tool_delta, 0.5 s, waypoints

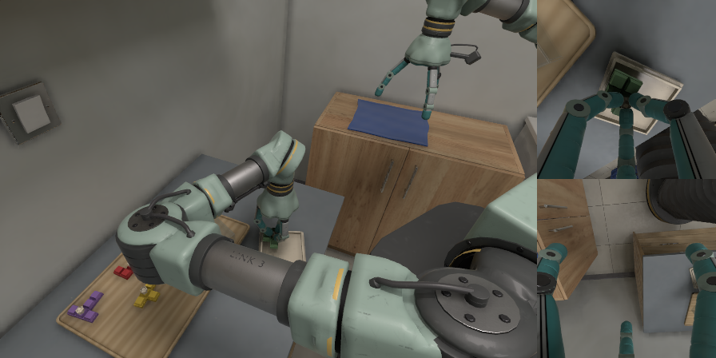R 370 312 705, 0 100 0, -85 0 -53, 142, tips 0 -82 147, 71 41 147, -71 41 147. L 35 574 486, -1 100 2, 60 -1 80, 9, tips 0 12 146, 12 -6 146, -11 -7 146. Base. Camera 1453, 2 64 77, 100 -3 0

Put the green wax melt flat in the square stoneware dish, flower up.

R500500500500500500500 L502504504499499495491t500496498i495504497m506502497 B500500500
